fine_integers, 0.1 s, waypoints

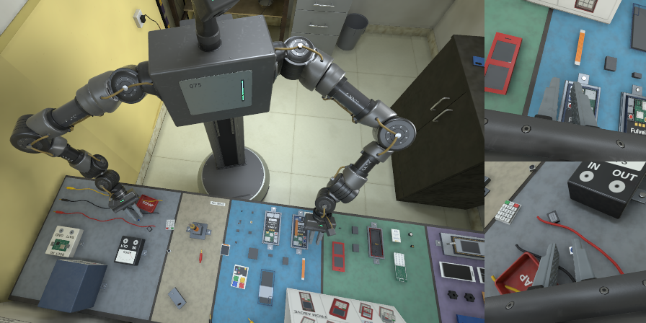R 348 -459 31, 65 30 -69, 42 -91 0, 20. L 594 280 85, 59 -19 -79, -31 -95 0, 17. Base. Camera 644 2 1113, -40 5 -91, 17 98 -3
34824,-45948,3085,-26809,-5828,-11380,2000,59384,28011,8503,28387,-4551,9797,1730,0,0,0

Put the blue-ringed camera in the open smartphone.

35761,-46494,1912,-26833,-5825,-11391,2000,59383,28043,8478,28372,-4543,9827,1730,0,0,-13
